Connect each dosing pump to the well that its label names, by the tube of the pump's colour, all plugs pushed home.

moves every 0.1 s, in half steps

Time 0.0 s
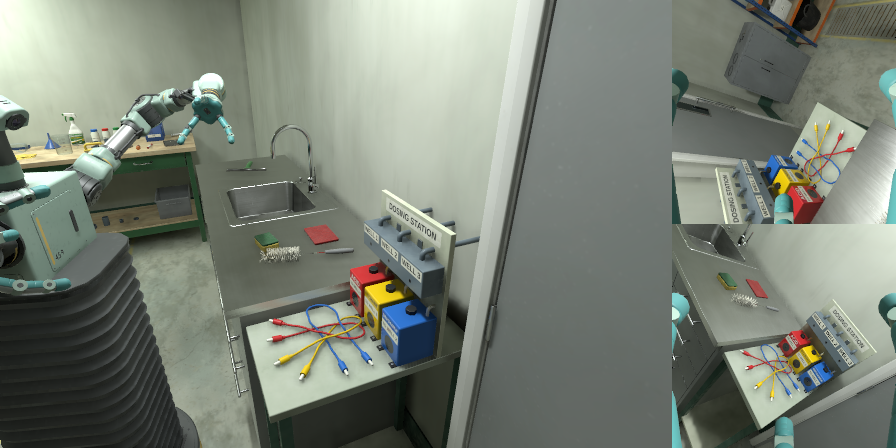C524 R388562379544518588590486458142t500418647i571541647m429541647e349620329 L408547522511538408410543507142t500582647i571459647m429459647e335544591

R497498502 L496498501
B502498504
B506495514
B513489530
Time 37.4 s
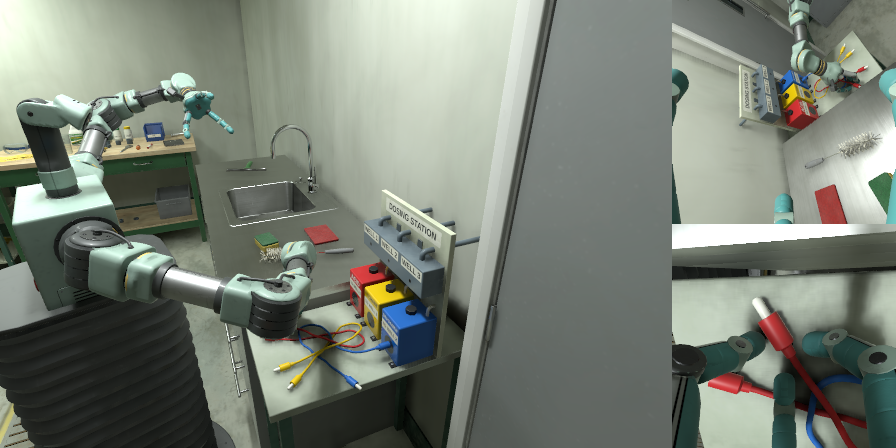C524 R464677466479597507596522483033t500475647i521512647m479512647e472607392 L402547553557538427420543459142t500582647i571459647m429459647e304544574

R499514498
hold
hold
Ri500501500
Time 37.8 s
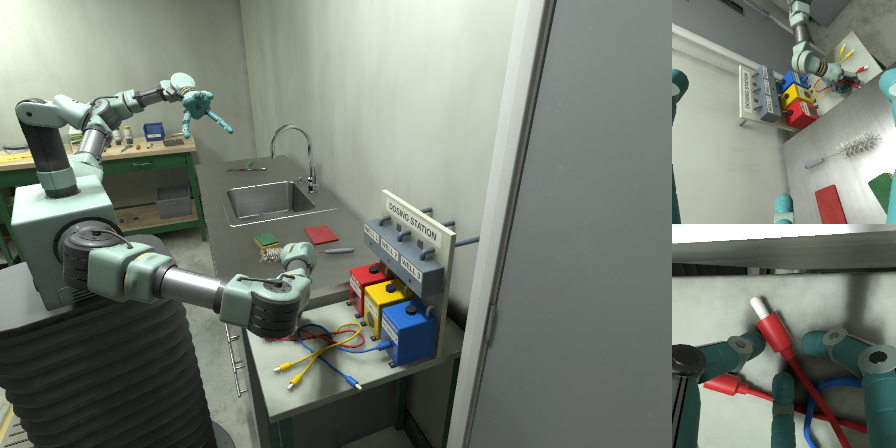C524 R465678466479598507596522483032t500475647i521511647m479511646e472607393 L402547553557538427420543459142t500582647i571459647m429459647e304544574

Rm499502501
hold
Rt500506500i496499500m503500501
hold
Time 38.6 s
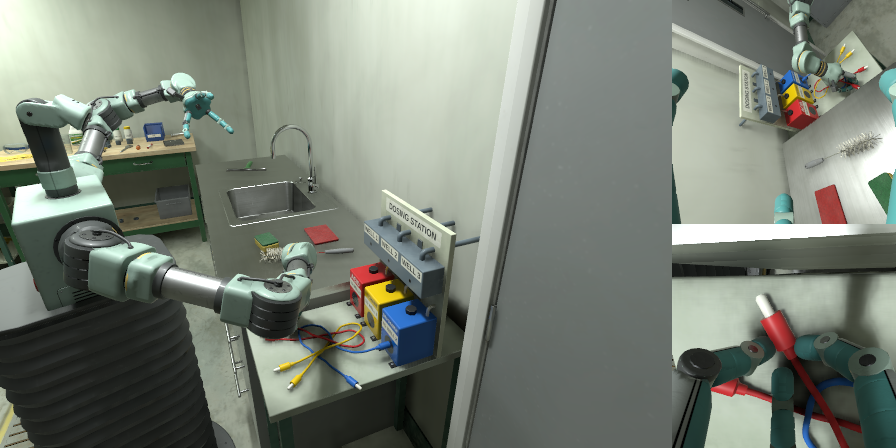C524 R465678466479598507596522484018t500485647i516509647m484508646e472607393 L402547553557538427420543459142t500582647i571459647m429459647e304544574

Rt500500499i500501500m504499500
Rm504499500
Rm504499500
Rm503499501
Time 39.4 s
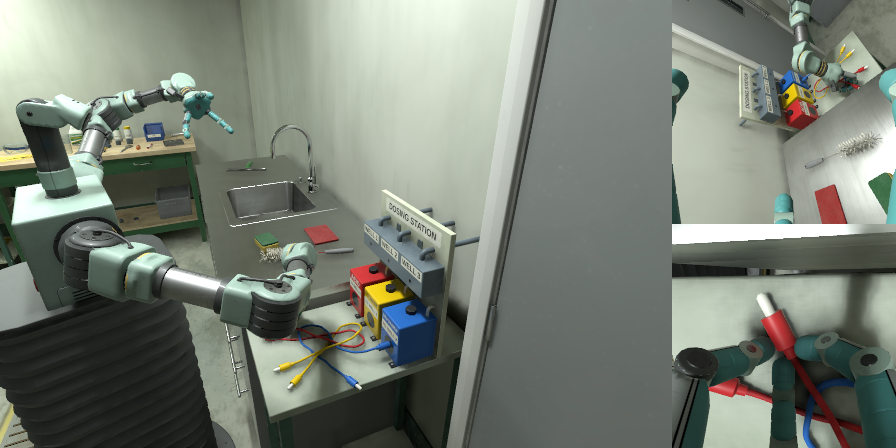C524 R465678466479597507596522484012t500484646i516509646m493504647e472608393 L402547553557538427420543459142t500582647i571459647m429459647e304544574

Rm505498500
Rm505498500
Rm505498500
Rt500506498i492496497m509496495
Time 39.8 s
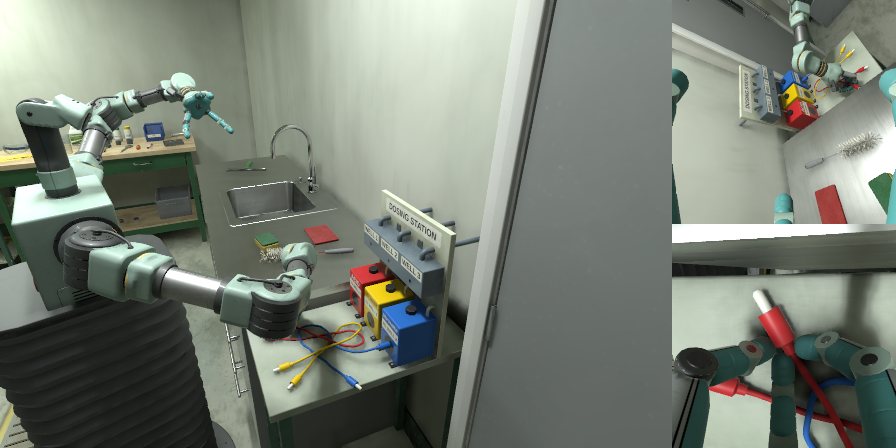C524 R465678466479597507596522484009t500484646i516508646m496501647e472607393 L402547553557538427420543459142t500582647i571459647m429459647e304544574

Rt500521489i475486484m525486479
Rt500532478i461479466m537480458
Rt500532475i459479460m539479451
hold
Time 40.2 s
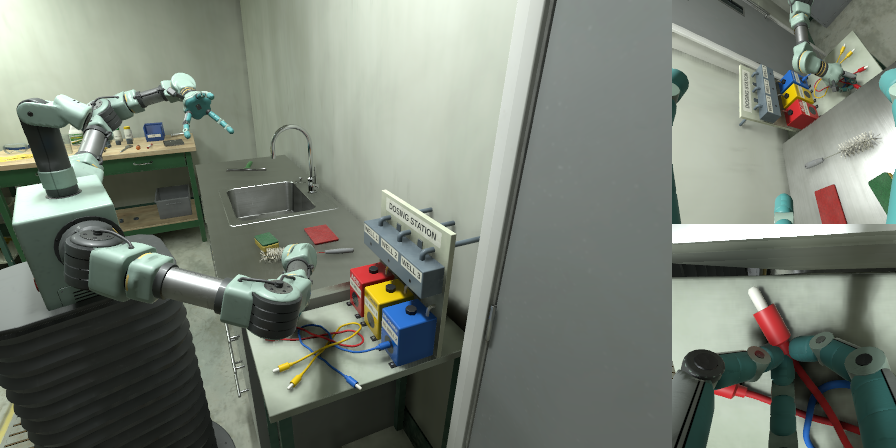C524 R465679466479597507596522483000t500491643i514505645m498500645e472608393 L402547553557538427420543459142t500582647i571459647m429459647e304544574

Rt500529477i460480461m538479453
hold
Rt500525482i464482468m535481461
Rt500520487i469485476m530483470
Rt500523484i466483471m533482464
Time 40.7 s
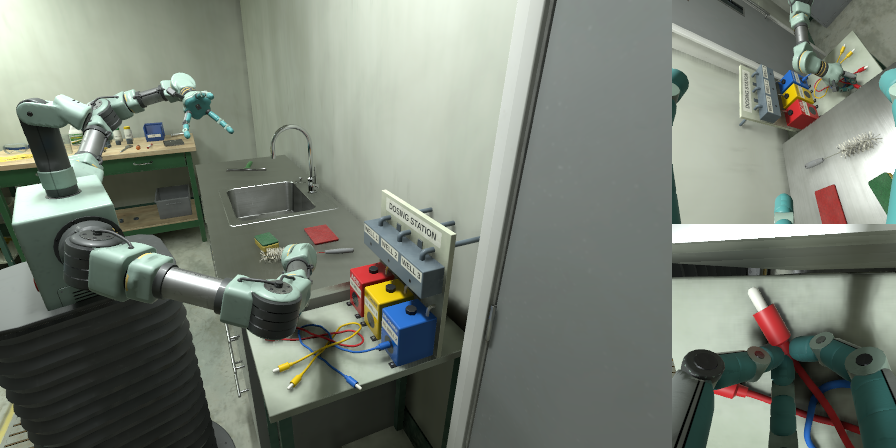C524 R464679466479597507596522483001t500491643i514505645m498500645e472608393 L402547553557538427420543459142t500582647i571459647m429459647e304544574

R499492498t500526481i463481467m536480459
R499484498t500529478i460480461m538479453
R499466498500506500500t500525482i464482468m535481461
R502452499502516499500t500520487i469485476m530483470
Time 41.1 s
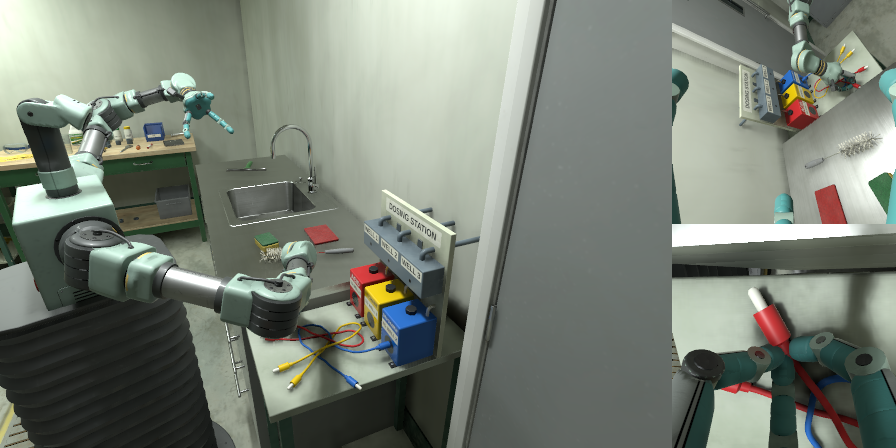C524 R464676466479597507596522482001t500491643i514505645m498500645e472607393 L402547553557538427420543459142t500582647i571459647m429459647e304544574

R504444499502534499500
R508444502502548499500
R511450502502560499500
R515458504501564497500
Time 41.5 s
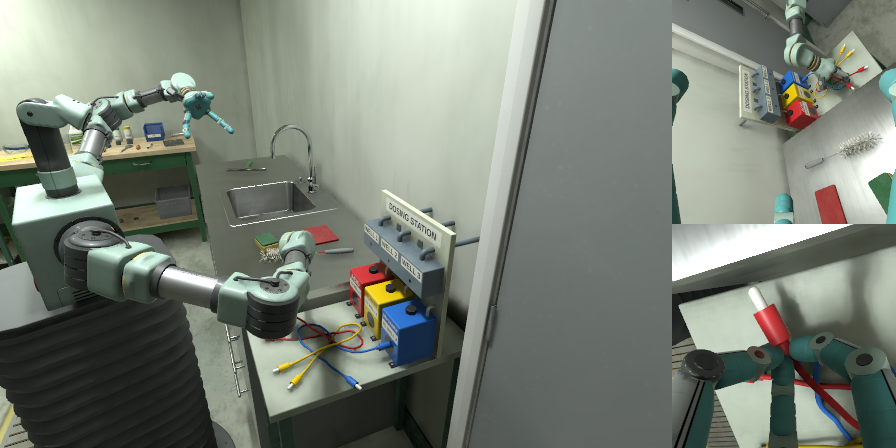C524 R466668467482598513588522458001t500491643i514505645m498500645e472604389 L402547553557538427420543459142t500582647i571459647m429459647e304544574

R518468505501566497500
R519474507501568497500
R520478508501568497500
R522482507501568497500
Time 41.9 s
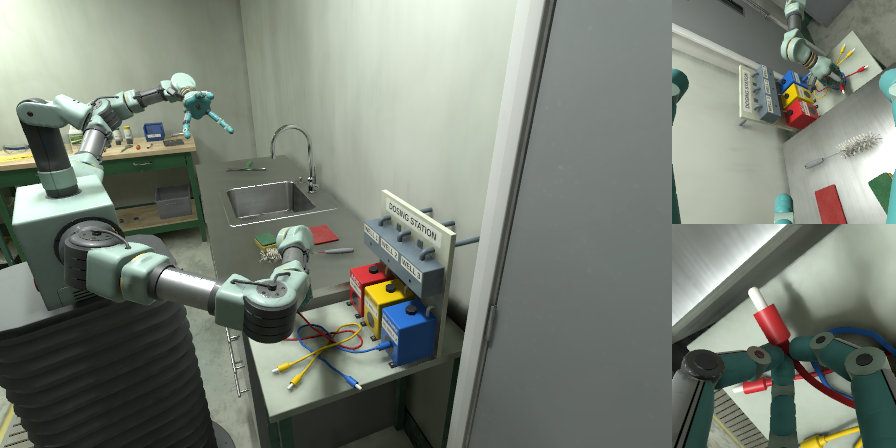C524 R470664468490598519567521428001t500491643i514505645m498500645e471604387 L402547553557538427420543459142t500582647i571459647m429459647e304544574

R523486509501568497500
R524490508501568497500
R526492509501568497500
R527494511499568496500
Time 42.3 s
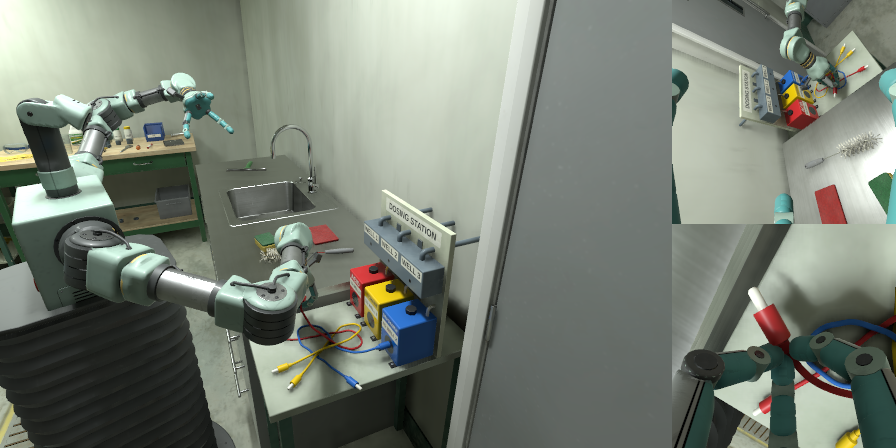C524 R474663470499598521535520409001t500491643i514505645m498500645e471605387 L402547553557538427420543459142t500582647i571459647m429459647e304544574

R531496513499568496500
R531498513499568496500
R533502514499568496500
R533504514498568497500
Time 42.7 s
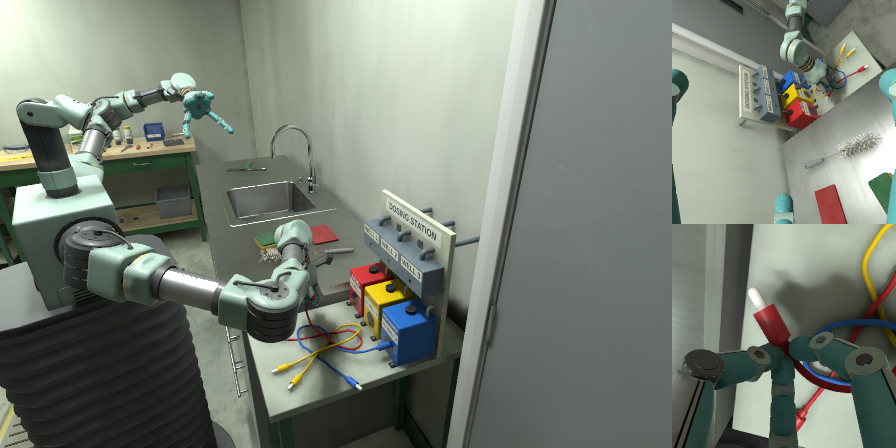C524 R480663472509598519499519402001t500491643i514505645m498500645e471606390 L402547553557538427420543459142t500582647i571459647m429459647e304544574

R537506516499568498500
R541508518499568498500
R547512519499568498500
R550516522498564497500
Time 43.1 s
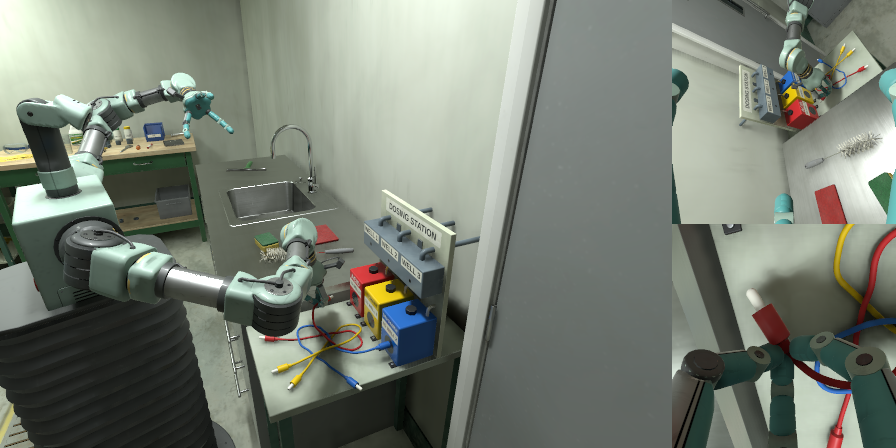C524 R487665475515598513463518409001t500491643i514505645m498500645e472608396 L402547553557538427420543459142t500582647i571459647m429459647e304544574

R559522523498556497500
R563528525499546498500
R558526522499530498500
R543520517
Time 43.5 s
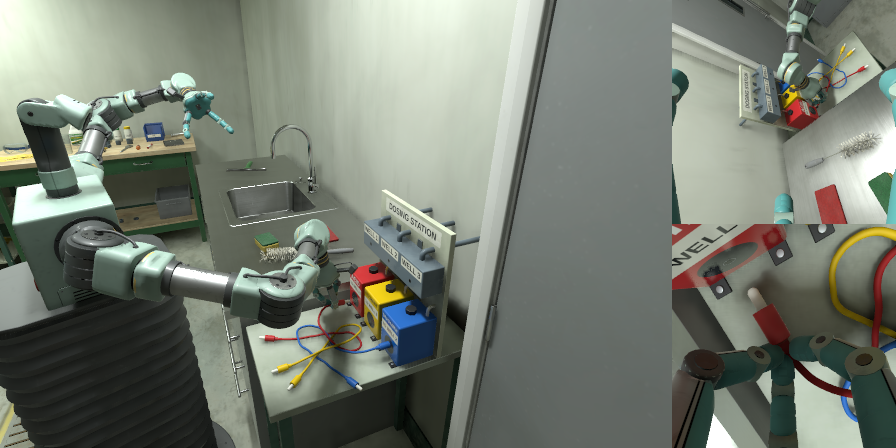C524 R497669479519598508442518421001t500491643i514505645m498500645e473611404 L402547553557538427420543459142t500582647i571459647m429459647e304544574

R526510509
hold
hold
hold
R498498497500502500500
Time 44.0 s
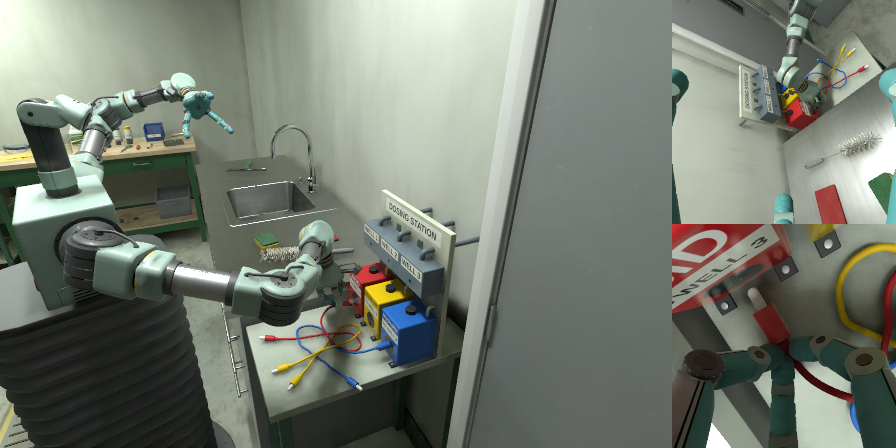C524 R499670480519598508441518421001t500491643i514505645m498500645e472611407 L402547553557538427420543459142t500582647i571459647m429459647e304544574

hold
hold
R499496498
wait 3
R500496500
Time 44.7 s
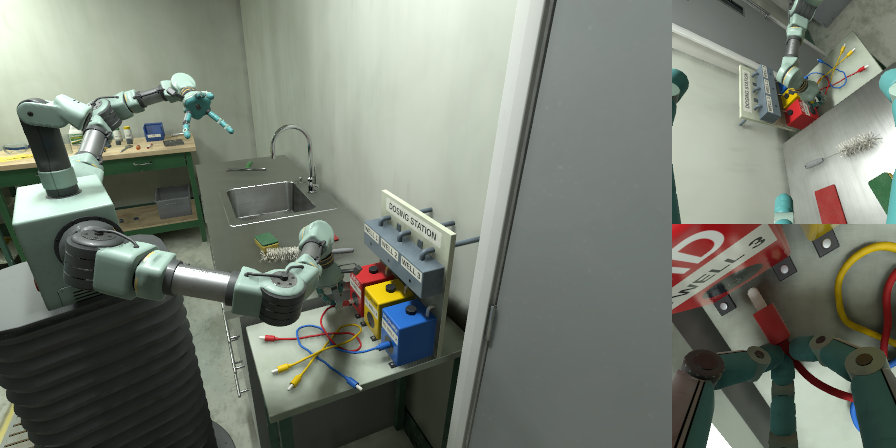C524 R499670480519598508440518422001t500491643i514505645m498500645e472611407 L402547553557538427420543459142t500582647i571459647m429459647e304544574

hold
hold
hold
R498496504
R498498508
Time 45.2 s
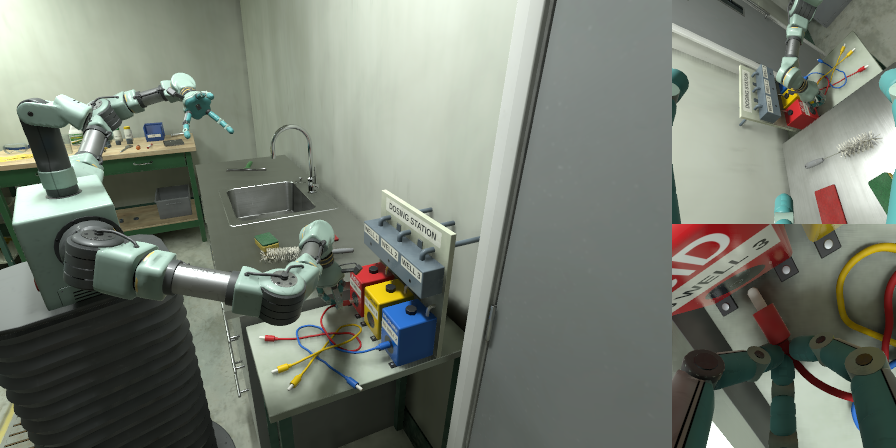C524 R499670481519598508440518422001t500491643i514505645m498500645e472611407 L402547553557538427420543459142t500582647i571459647m429459647e304544574

R503498512
R506500513
R511498509
R512498507502500499500
